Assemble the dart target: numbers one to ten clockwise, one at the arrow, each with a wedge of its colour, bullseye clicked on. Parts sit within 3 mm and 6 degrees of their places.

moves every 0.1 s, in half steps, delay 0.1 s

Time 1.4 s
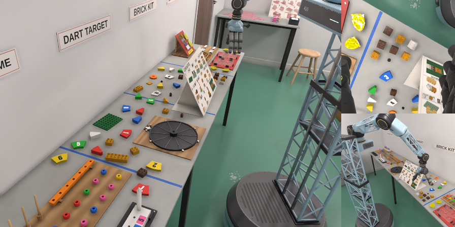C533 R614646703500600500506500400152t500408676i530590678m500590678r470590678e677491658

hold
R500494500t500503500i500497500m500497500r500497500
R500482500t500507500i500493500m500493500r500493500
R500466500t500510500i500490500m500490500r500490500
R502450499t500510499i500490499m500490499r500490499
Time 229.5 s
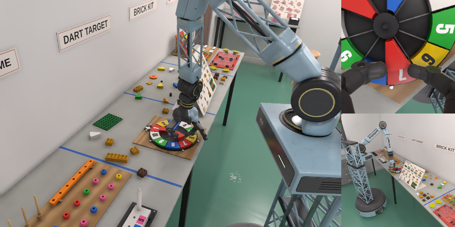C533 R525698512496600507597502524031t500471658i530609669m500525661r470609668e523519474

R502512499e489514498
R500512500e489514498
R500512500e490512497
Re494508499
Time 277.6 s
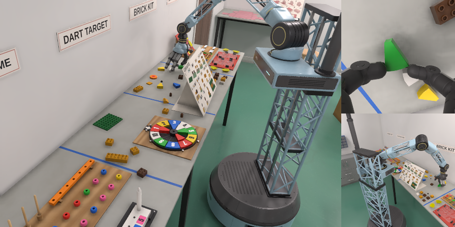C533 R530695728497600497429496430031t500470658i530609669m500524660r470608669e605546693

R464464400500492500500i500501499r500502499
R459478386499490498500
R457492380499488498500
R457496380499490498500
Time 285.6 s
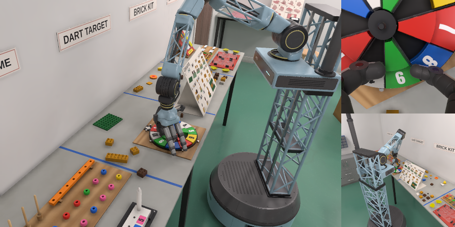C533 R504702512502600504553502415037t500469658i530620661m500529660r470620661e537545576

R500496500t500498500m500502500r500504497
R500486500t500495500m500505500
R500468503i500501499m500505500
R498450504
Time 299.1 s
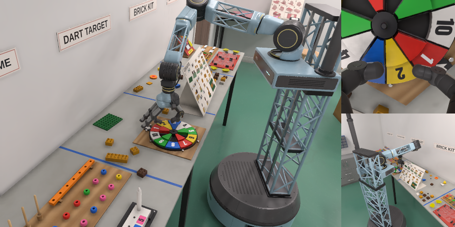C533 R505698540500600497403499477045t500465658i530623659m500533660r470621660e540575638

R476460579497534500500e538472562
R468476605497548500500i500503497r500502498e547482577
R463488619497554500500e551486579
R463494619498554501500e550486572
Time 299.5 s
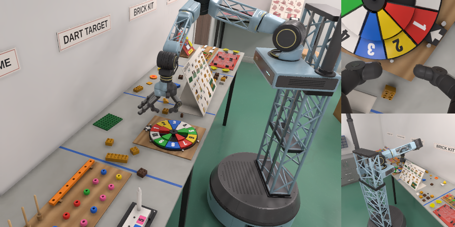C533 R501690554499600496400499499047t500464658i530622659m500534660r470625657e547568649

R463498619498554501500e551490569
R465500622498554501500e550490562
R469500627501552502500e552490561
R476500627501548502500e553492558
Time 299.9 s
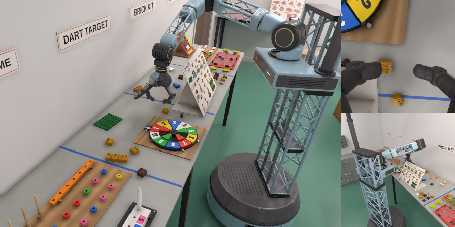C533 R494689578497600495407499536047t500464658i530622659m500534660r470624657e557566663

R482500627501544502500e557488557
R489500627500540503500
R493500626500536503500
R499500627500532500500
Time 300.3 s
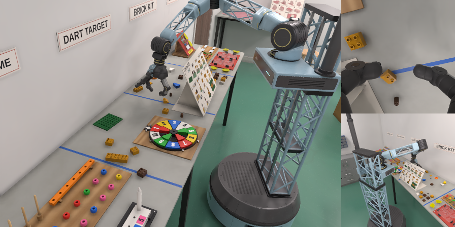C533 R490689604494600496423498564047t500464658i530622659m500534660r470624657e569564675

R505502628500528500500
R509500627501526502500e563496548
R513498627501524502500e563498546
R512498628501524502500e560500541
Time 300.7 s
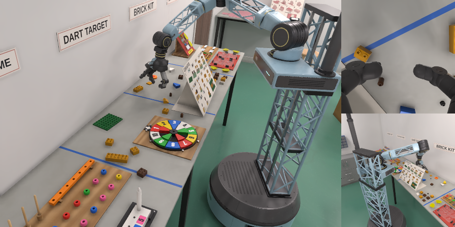C533 R491689630493600497438498579047t500464658i530622659m500534660r470624657e581563685

R511502626500524500500
R511500626501524502500
R513500627501526502500
R513500627501526502500
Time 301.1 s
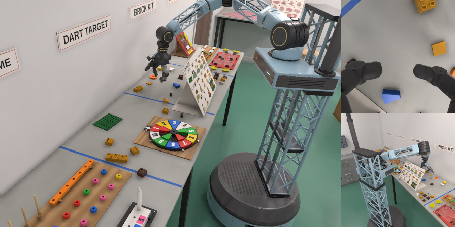C533 R493689655492600498452497588047t500464658i530622659m500534660r470624657e593563693

R513500627500524500500
R511500626501524502500
R512500628503524500500e538518522
R513500627503526500500e534520520
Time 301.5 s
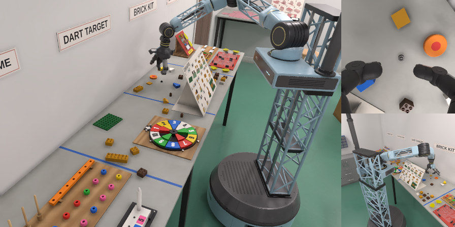C533 R496689681491600500469497595047t500464658i530622659m500534660r470624657e603565698

R512500628501526502500e530522518
R511500626501524502500e525520514
R511504623501524502500e518524511
R513510622503524500500
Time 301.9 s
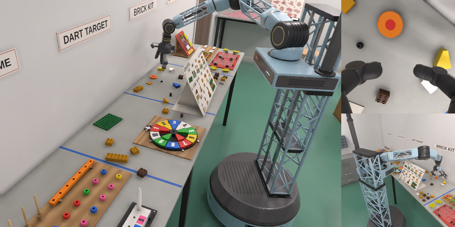C533 R499689707491600502486497599047t500464658i530622659m500534660r470624657e609570701

R513516619503524500500
R509528597503518500500
R506546565501512502500
R502550533503506500500
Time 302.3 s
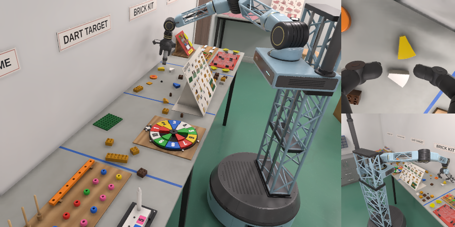C533 R502692730491600504502497600047t500464658i530622659m500534660r470624657e610576703

R501542512
R498526501
hold
hold
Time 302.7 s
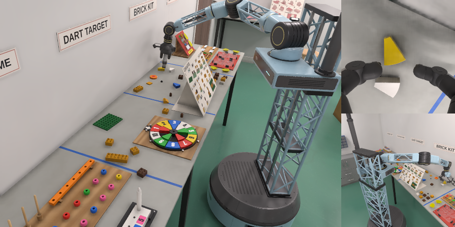C533 R502701735491599504504496600047t500464658i530622659m500534660r470624657e609583703

hold
hold
R498504497
R495510494
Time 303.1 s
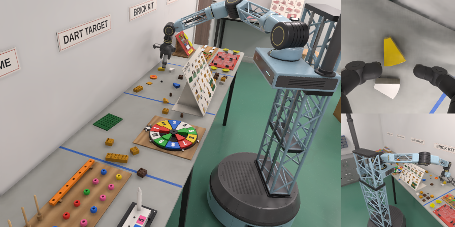C533 R502701735491599505504495600047t500464658i530622659m500534660r470624657e609583703

R497516492
R498518494
R499516498
R499512498
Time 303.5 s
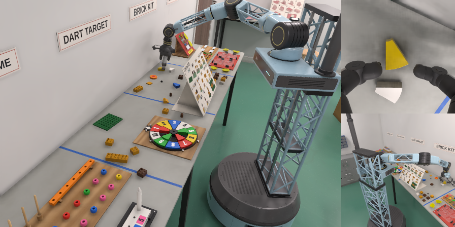C533 R501704734491599505504495600047t500464658i530622659m500534660r470624657e608584703

hold
hold
Rt500501500i500502498m500499499
Rt500504500m500496499
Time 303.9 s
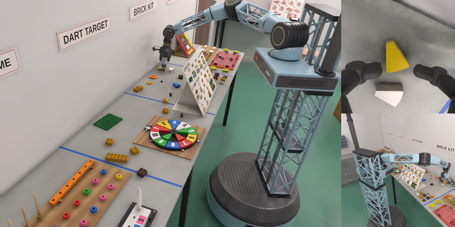C533 R501705734491599505504495600047t500464658i530622659m500534660r470624657e607585703

Rt500508500m500492500
Rt500510500i500503497m500490500
R500500500t500506500m500495500
Rm500495500
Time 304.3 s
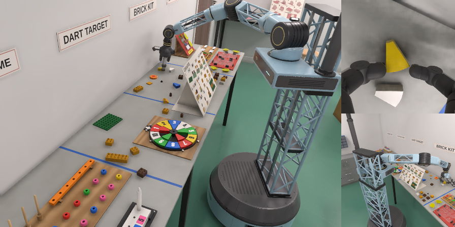C533 R501705734491599505504495600032t500471658i530621660m500526660r470624657e607585703

Rt500498500m500498499
Rt500500499i500501499m500495498r500495504
Ri500498502r500493506
Rt500502499i500496503r500493506
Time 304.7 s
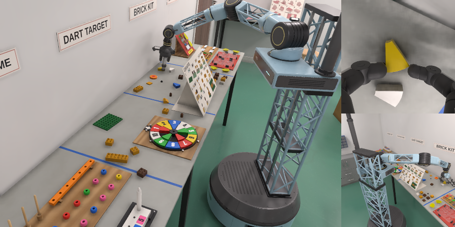C533 R501705734491599505504495600031t500471658i530620661m500525660r470622659e607585703

Ri500496503r500492506
Rm500496499r500492506
Ri500495503r500493505
Ri500495504r500494504
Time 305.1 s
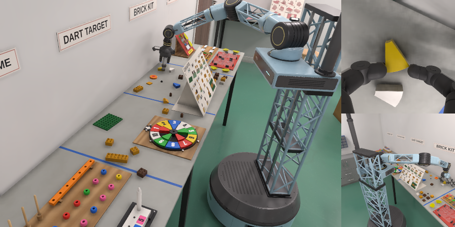C533 R501705734491599505504495600031t500471657i530616665m500525660r470613666e607585703

R500494500i500495504
R500482500i500496503r500497502
R499464498t500503499i500501499m500495498r500497502
R499446496
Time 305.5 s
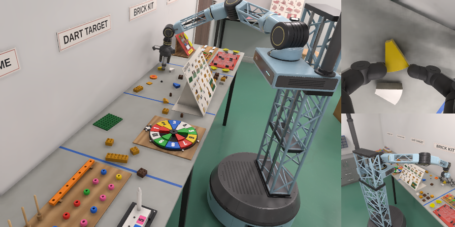C533 R501703734491599505504495600031t500471658i530610669m500525660r470608670e607584703

R499436478i500502499
R496436451498498501500i500498501
R490452415497496500500
R487472391499494498500i500499500
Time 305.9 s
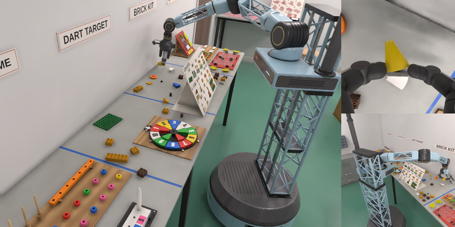C533 R500691727490599505504496600031t500471658i530611668m500525660r470606671e610576703

R485490375499492498500i500498501
R487498371499492498500i500497502
R487498371499492498500i500496502
R487498371499492498500
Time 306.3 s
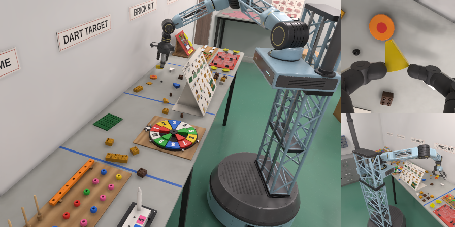C533 R497689703491599504499496600031t500471658i530608670m500525660r470606671e607567700

R487498371497492500500
R489500369497492500500
R487498371499492498500
R489498369499492498500
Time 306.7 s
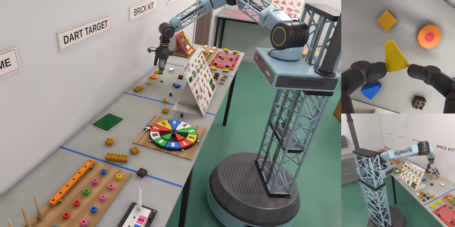C533 R495689676491600503493496600031t500471658i530605671m500525660r470606671e599562695

R489500369497494500500e452492471
R490500371497494500500e450496469
R490500371499494498500e447496465
R489498369499494498500
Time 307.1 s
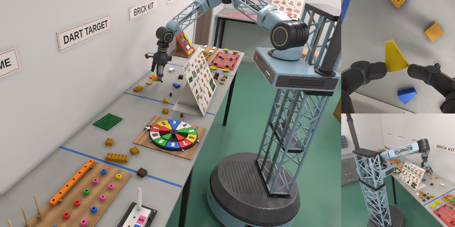C533 R492689650491600502489497599031t500471658i530605671m500525660r470606671e589559689

R491498370499494498500
R494498370
R497500371499496498500
R499500370
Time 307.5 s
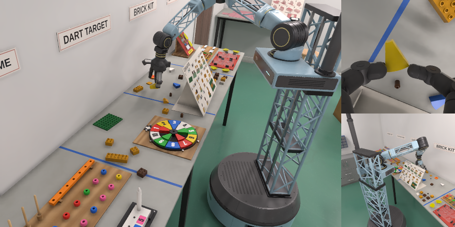C533 R490688624492600502486497599031t500471658i530605671m500525660r470606671e577557679

R497500371497498500500e441506447
R499498370e441510444
R503500372499500498500e441510439
R509500370499504498500
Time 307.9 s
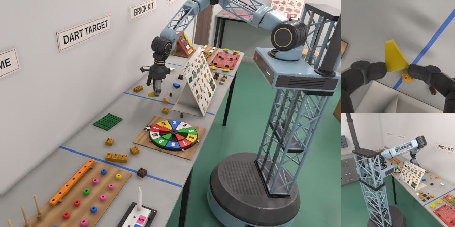C533 R490688598492600501485498599031t500471658i530605671m500525660r470606671e565557668

R515498372499510498500
R527498374497516500500
R539498377499522498500e455496429
R549500380499528498500e457498428
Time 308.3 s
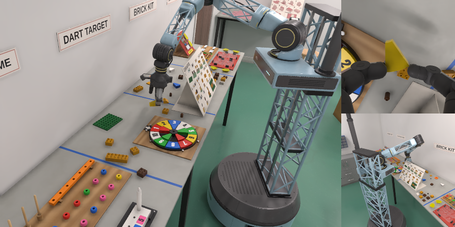C533 R493688572493600501493498600031t500471658i530605671m500525660r470606671e553557653

R559500385499536498500e461494427
R568500390499542498500e466490426
R578500396499546498500e469488424
R580498399499548498500e470492422
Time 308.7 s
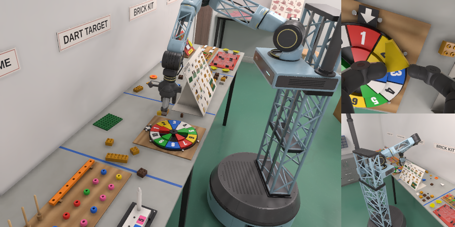C533 R506688549494600503519498598031t500471658i530605671m500525660r470606671e545555638

R581500401499550498500e471496420
R582506403499550498500e471504420
R577514412499546498500e473508423
R563524427499538498500e475520429
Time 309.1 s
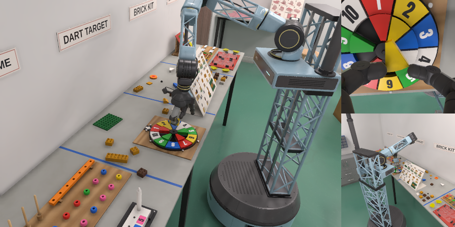C533 R522689529496600504551499586031t500471658i530605671m500525660r470606671e539554622

R543530451499526498500e481524450
R519528476e487524472
R505520496500504500500e494516492
R500508500
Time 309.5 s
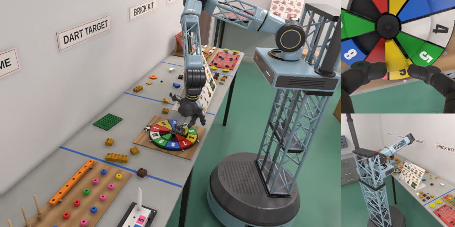C533 R529695520497600505564499577031t500471658i530605671m500525660r470606671e535558611

R500502500
hold
hold
hold
hold
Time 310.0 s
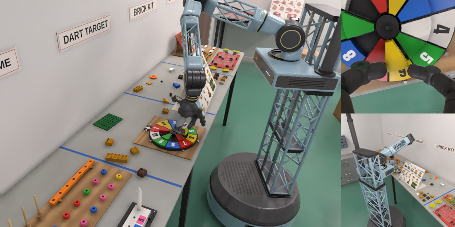C533 R529695520496600505564499576031t500471658i530605671m500525660r470606671e535559610

R501500502
R505504504499500498500
R505508504500500497500
R504510502
R500510500
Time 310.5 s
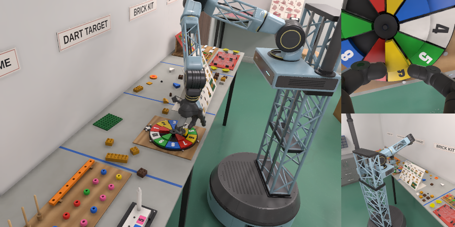C533 R530696520497600504564498576031t500471658i530605671m500525660r470606671e534560611

R500512500
R498512501
R500512500
R502512499
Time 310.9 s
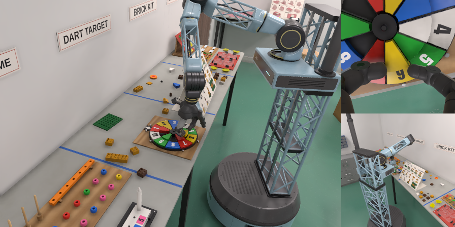C533 R530698520498600505564498577031t500471658i530605671m500525660r470606671e534561610

R502510499
R500508500
R500504500
hold
